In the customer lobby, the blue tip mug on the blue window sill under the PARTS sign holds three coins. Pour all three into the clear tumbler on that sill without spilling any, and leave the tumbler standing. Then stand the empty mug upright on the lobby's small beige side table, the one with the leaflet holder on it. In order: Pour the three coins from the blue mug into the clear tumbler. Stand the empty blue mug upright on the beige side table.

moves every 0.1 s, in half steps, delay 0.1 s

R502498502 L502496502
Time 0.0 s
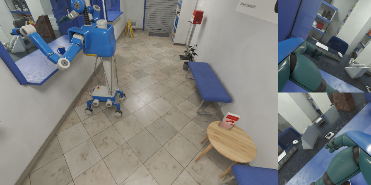C541 R259597679434535434440528575096t515488623i521606624m504606625e353575759 L247591542461536585591498542096t515512623i521394624m504394625e333644505

L503504514498502500500
L502512532494502500500
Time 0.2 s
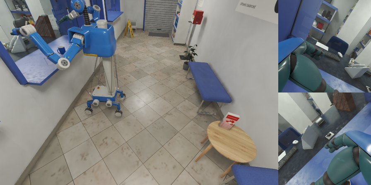C541 R259598679434535434440528575096t515488623i521606624m504606625e353575759 L247591542462536585591498542096t515512623i521394624m504394625e333644505

L500524554492504499500
L498534574490506497500
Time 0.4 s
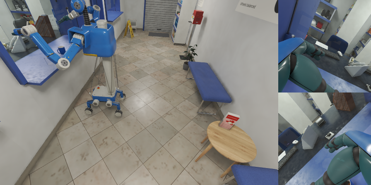C541 R259598679434535434440528575096t515488623i521606624m504606625e353575759 L246593546462538585591499541096t515512623i521394624m504394625e333645505

L497540588488508497500
L497542596486508497500
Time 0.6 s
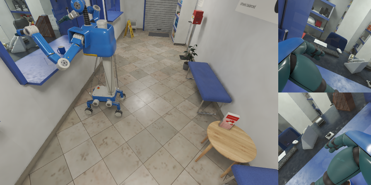C541 R259598679434535434440528575096t515488623i521606624m504606625e353575759 L246597554465541584592499539096t515512623i521394624m504394625e333645506

L497542600484508499500
L496542602486508499500
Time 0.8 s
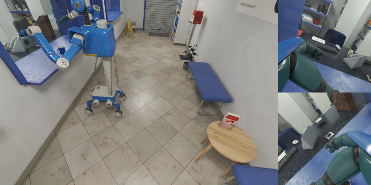C541 R259598679434535434440528575096t515488623i521606624m504606625e353575759 L245602564468546583593500536096t515512623i521394624m504394625e331645506

L496542602486508499500
L496542602486508497500
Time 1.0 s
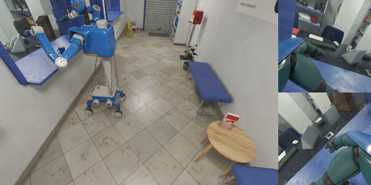C541 R259598679434535434440528575096t515488623i521606624m504606625e353575759 L244608576471551581594502533096t515512623i521394624m504394625e327643507

L497540600486506497500
L497540600486506497500
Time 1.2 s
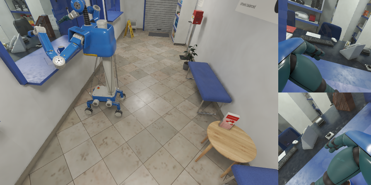C541 R259598679434535434440528575096t515488623i521606624m504606625e353575759 L244611584473554579595502531096t515512623i521394624m504394625e325642507

L498540602486508499500
L498542602486508499500
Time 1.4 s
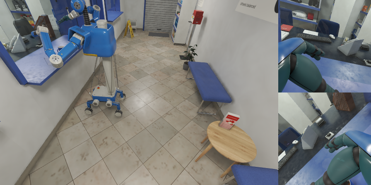C541 R259598679434535434440528575096t515488623i521606624m504606625e353575759 L243616594475559577596503529096t515512623i521394624m504394625e319640509

L496542602486508497500
L497542600488508497500
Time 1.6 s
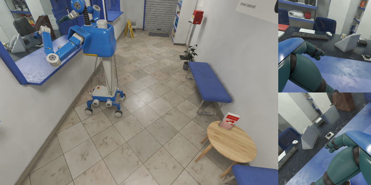C541 R259598679434535434440528575096t515488623i521606624m504606625e353575759 L243621604478562575597503526096t515512623i521394624m504394625e312640512

L497542598486508497500
L497544600486508499500
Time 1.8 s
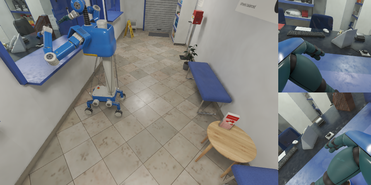C541 R259598679434535434440528575096t515488623i521606624m504606625e353575759 L242625614481566573597503523096t515512623i521394624m504394625e304640518

L497544598486508499500
L497548598486508497500
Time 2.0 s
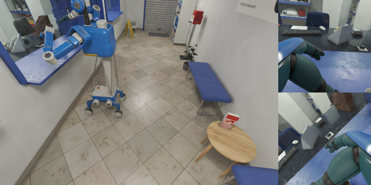C541 R259598679434535434440528575096t515488623i521606624m504606625e353575759 L241632626484570569598504519096t515512623i521394624m504394625e294642529

L497548596484508497500
R504496498 L497552596484508497500
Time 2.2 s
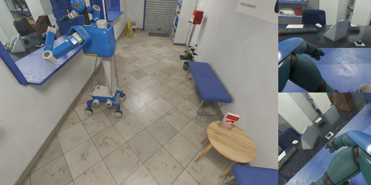C541 R259598679434535434440528575096t515488623i521606624m504606625e353575759 L241636634486573567598503517096t515512623i521394624m504394625e291642533

L497554592482508499500
L497558590482510499500
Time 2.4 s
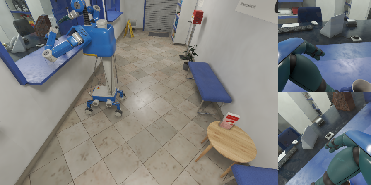C541 R259598679434535434440528575096t515488623i521606624m504606625e353575759 L240641643489577562599503514096t515512623i521394624m504394625e286643541

L498560582482510497500
L499560570482510497500
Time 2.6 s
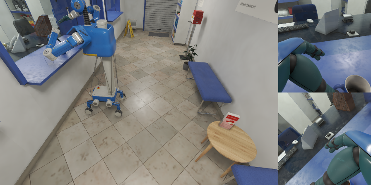C541 R259598679434535434440528575096t515488623i521606624m504606625e353575759 L240648652491581557599503510096t515512623i521394624m504394625e282644550

L500552552484508497500
L499540536488508499500e489496533
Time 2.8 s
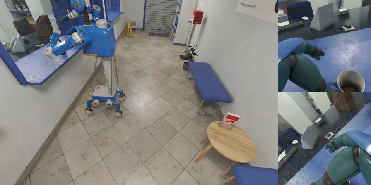C541 R259598679434535434440528575096t515488623i521606624m504606625e353575759 L239656660495586551600502506096t515512623i521394624m504394625e280645559

L501526518494504500500
L502510504498502500500
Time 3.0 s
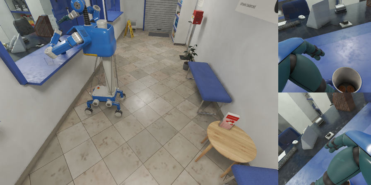C541 R259598680434535434440528575096t515488623i521606624m504606625e353575759 L239658663496587549600502504096t515512623i521394624m504394625e279645561

hold
hold
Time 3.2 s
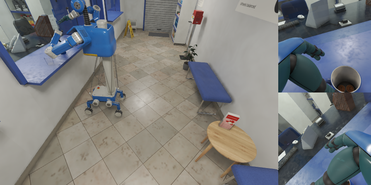C541 R259598679434535434440528575096t515488623i521606624m504606625e353575759 L239659663497587549600502504096t515512623i521394624m504394625e279644561

L502496498
R502498498
hold
L502494496
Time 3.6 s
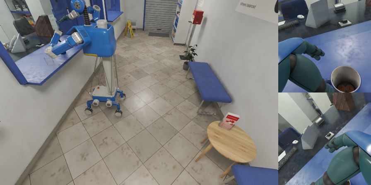C541 R259598679434535434440528575096t515488623i521606624m504606625e353575759 L239659663497587549600502504096t515512623i521394624m504394625e279644561

L504494496
hold
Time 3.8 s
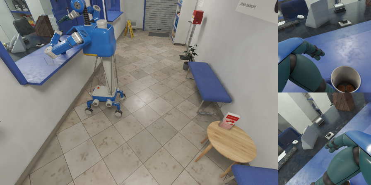C541 R259598679434535434440528575096t515488623i521606624m504606625e353575759 L239659663497587549600502504096t515512623i521394624m504394625e279644561

L502496498
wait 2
L500512506
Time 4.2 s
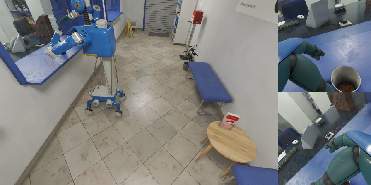C541 R259598679434535434440528575096t515488623i521606624m504606625e353575759 L239659663497587549600502504096t515512623i521394624m504394625e279644561

L497530514
L496548524
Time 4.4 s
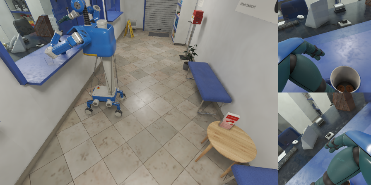C541 R259598679434535434440528575096t515488623i521606624m504606625e353575759 L239662664497587549600501504096t515512623i521394624m504394625e279646562

L494556528
L496558530
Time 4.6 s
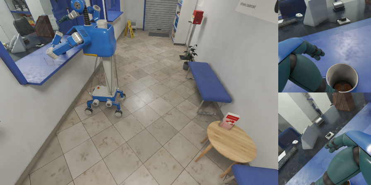C541 R259598679434535434440528575096t515488623i521606624m504606625e353575759 L238666666497587549600501504096t515512623i521394624m504394625e280647563

L498554528
L502544524e506514523
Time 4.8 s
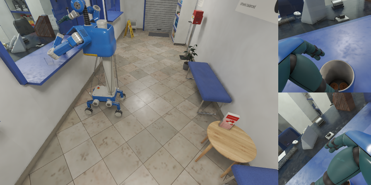C541 R259598679434535434440528575096t515488623i521606624m504606625e353575759 L238672670497587549600501504096t515512623i521394624m504394625e281650566

L501534520
L501524514
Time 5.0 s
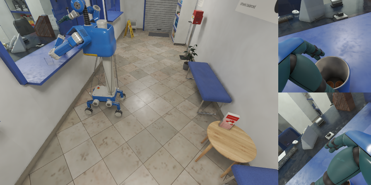C541 R259598679434535434440528575096t515488623i521606624m504606625e353575759 L238677672497587549600501504096t515512623i521394624m504394625e282652568

L501516508
L504508504
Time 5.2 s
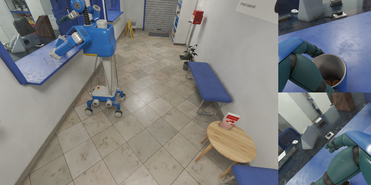C541 R259598679434535434440528575096t515488623i521606624m504606625e353575759 L237679674497587549600502504096t515512623i521394624m504394625e282652570

L502502500
hold
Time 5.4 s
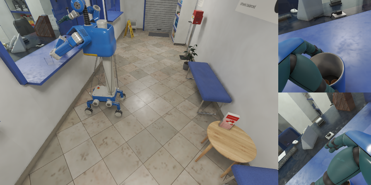C541 R259598679434535434440528575096t515488623i521606624m504606625e353575759 L238680674497587549600501504096t515512623i521394624m504394625e282653570

hold
hold
hold
L500498496
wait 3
Li500505501m500505500
hold
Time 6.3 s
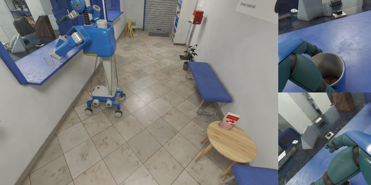C541 R259598679434535434440528575096t515488623i521606624m504606625e353575759 L237680674497587549600502504096t515513623i521394624m504394625e282653570

Li500507501m500505500
Li500506500m500505500
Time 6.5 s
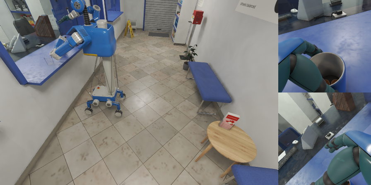C541 R259598679434535434440528575096t515488623i521606624m504606625e353575759 L237680674497587549600502504096t515513623i521399625m504398625e282653570

Li500505500m500505500
Li500504500m500505500
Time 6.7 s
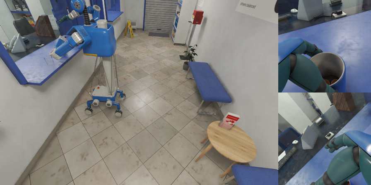C541 R259598679434535434440528575096t515488623i521606624m504606625e353575759 L237680674497587549600502504096t515513623i521404626m504401625e282653570

Li500505500m500505500
Li500505500m500505500
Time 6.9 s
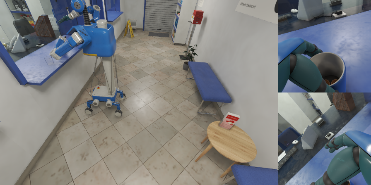C541 R259598679434535434440528575096t515488623i521606624m504606625e353575759 L237680674497587549600502504093t516513623i521406625m504404625e282653570

Li500504500m500505500
Li500505500m500505500
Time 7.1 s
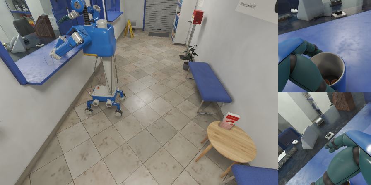C541 R259598679434535434440528575096t515488623i521606624m504606625e353575759 L237680674497587549600502504090t516513623i521409625m504407625e282653570

Li500505500m500505500
Li500505500m500505500
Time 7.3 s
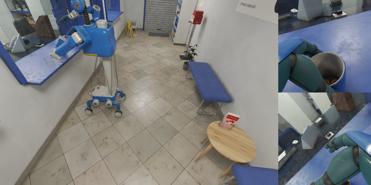C541 R259598679434535434440528575096t515488623i521606624m504606625e353575759 L237680674497587549600502504086t515513623i521412625m504411625e282653570

Li500499500m500505500
Lt500492502i500504500m500502500
Lt500474505i500515499m500507499
Lt501459504i499526497m500512498
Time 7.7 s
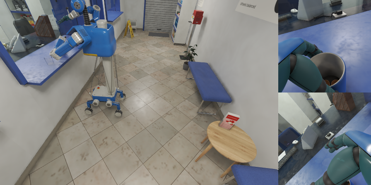C541 R259598679434535434440528575096t515488623i521606624m504606625e353575759 L237680674497587549600502504083t516510624i521413625m504412625e282653570

L502488496t501457502i499529496m500515498
L502474494t501462501i499530495m500517497
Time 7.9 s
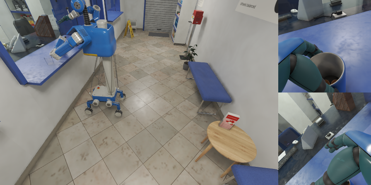C541 R259598679434535434440528575096t515488623i521606624m504606625e353575759 L237680674496587549600502504077t515504625i522413625m504412625e282653570

L501450488t501466500i499531495
L504428476m501518497
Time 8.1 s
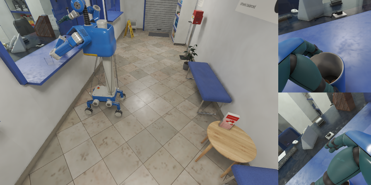C541 R259598679434535434440528575096t515488623i521606624m504606625e353575759 L237679674497587549600502504074t515500626i521412625m504411626e282653570

L503416456498500502500e480460468
L501416436492502503500
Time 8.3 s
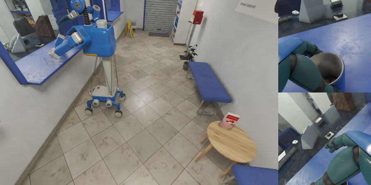C541 R259598680434535434440528575096t515488623i521606624m504606625e353575759 L237673672497587549600501504072t515498626i522413625m504411626e281650569

L498424420488502503500
L497434410484502505500
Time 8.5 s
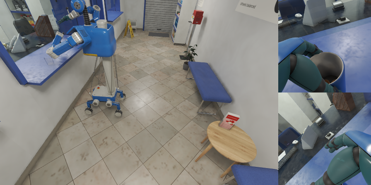C541 R259598679434535434440528575096t515488623i521606624m504606625e353575759 L237665666496588547600503504071t515498626i522413625m504411626e279646564

L495444403481500507500
L493452399481500507500e503454430
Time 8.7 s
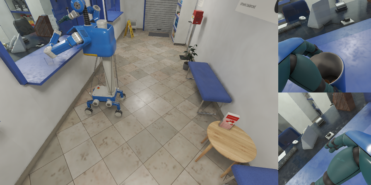C541 R259598679434535434440528575096t515488623i521606624m504606625e353575759 L237659657495590542600504503071t515498626i522413625m504411626e278642558

L494460395481502507500
L494468393481502507500
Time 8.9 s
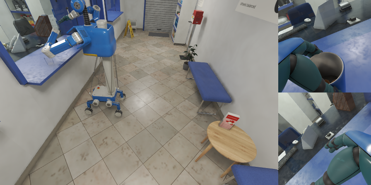C541 R259598679434535434440528575096t515488623i521606624m504606625e353575759 L236654647493593537600507503071t515498626i522413625m504411626e279638551

L494474393482502505500
L492478393484500505500
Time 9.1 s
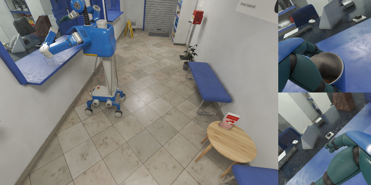C541 R259598679434535434440528575096t515488623i521606624m504606625e354575759 L235651637491595531600509501071t515498626i522413625m504411626e281634543

L492482393484500505500
L492488393484500505500
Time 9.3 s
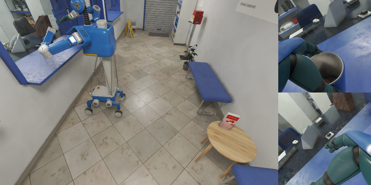C541 R259598679434535434440528575096t515488623i521606624m504606625e354575759 L234649626489596525599511500071t515498626i522413625m504411626e284632536

L492490393483502507500e550464427
L492494393483502507500
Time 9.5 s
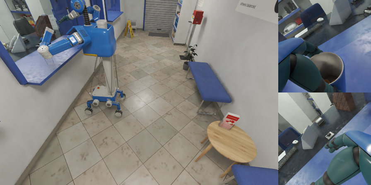C541 R259598679434535434440528575096t515488623i521606624m504606625e354575759 L233648615488597520599513500071t515498626i522413625m504411626e289629528

L492498393481500507500
L492504393479500506500t502470500
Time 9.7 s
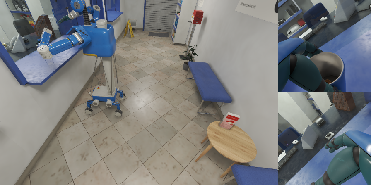C541 R259598679434535434440528575096t515488623i521606624m504606625e354575759 L232648604485598515599515498071t515498626i522413625m504411626e295625521

L490508395479500506500
L490516397477502508500
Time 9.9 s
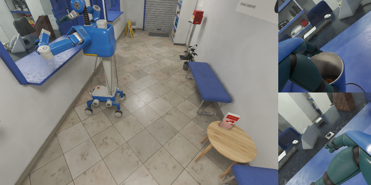C541 R259598679434535434440528575096t515488623i521606624m504606625e354575759 L231649593483598508599517497071t515498626i522413625m504411626e301623515

L489526403475502510500
L490540415471502512500
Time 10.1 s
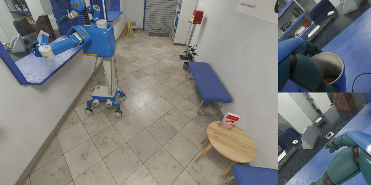C541 R259598679434535434440528575096t515488623i521606624m504606625e354575759 L230651582481598501598519495071t516498626i522413625m504411626e307620510

L490548445469500510500
L493550481471500510500
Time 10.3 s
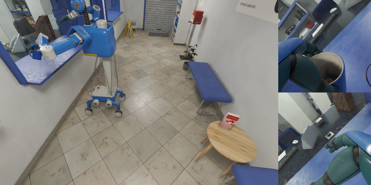C541 R259598679434535434440528575096t515488623i521606624m504606625e354575759 L229655573477597492597522493071t516498626i522413625m504411626e312619507

L498536506481500507500
L501516510490502503500
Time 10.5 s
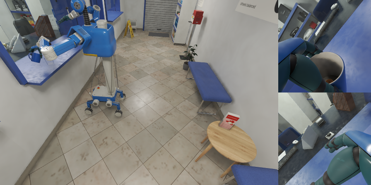C541 R259597679434535434440528575096t515488623i521606624m504606625e354575759 L227660569474595482597524490071t517498626i522413625m504411626e312622507

L504498506496500502500
hold
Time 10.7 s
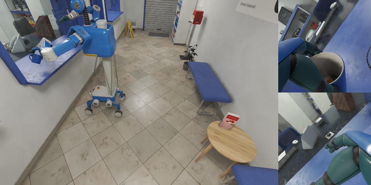C541 R259598679434535434440528575096t515488623i521606624m504606625e353575759 L227663570473594479596525489071t517498626i522413625m504411626e311624508

hold
hold
